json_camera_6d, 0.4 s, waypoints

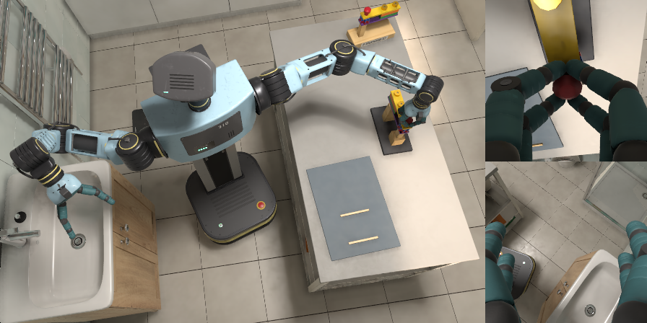R -416 146 1101, 49 74 46, -70 65 -31, 112, tips 19 -66 131, 19 66 131, -19 66 131, -19 -66 131. L 621 -155 1515, 7 36 93, 100 3 -8, 0, tips 20 7 130, 19 -8 130, -19 -8 130, -19 9 130. Base. Camera 2379, -7 -36 -93
{"right": {"position": [-0.416, 0.146, 1.101], "rotation": [0.528, 0.174, -0.831, -0.696, 0.650, -0.305], "gripper": 0.112, "thumb": [0.019, -0.066, 0.131], "index": [0.019, 0.066, 0.131], "middle": [-0.019, 0.066, 0.131], "ring": [-0.019, -0.066, 0.131]}, "left": {"position": [0.621, -0.155, 1.515], "rotation": [0.059, -0.933, 0.355, 0.996, 0.031, -0.083], "gripper": 0.000, "thumb": [0.020, 0.007, 0.130], "index": [0.019, -0.008, 0.130], "middle": [-0.019, -0.008, 0.130], "ring": [-0.019, 0.009, 0.130]}, "base": [0.000, 0.000, 0.000]}

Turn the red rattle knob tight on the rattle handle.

{"right": {"position": [-0.416, 0.146, 1.101], "rotation": [0.527, 0.174, -0.832, -0.696, 0.650, -0.305], "gripper": 0.112, "thumb": [0.019, -0.066, 0.131], "index": [0.019, 0.066, 0.131], "middle": [-0.019, 0.066, 0.131], "ring": [-0.019, -0.066, 0.131]}, "left": {"position": [0.620, -0.156, 1.514], "rotation": [-0.645, -0.694, 0.319, 0.761, -0.622, 0.184], "gripper": 0.023, "thumb": [0.019, 0.021, 0.131], "index": [0.019, -0.018, 0.131], "middle": [-0.019, -0.019, 0.131], "ring": [-0.019, 0.020, 0.131]}, "base": [0.000, 0.000, 0.000]}
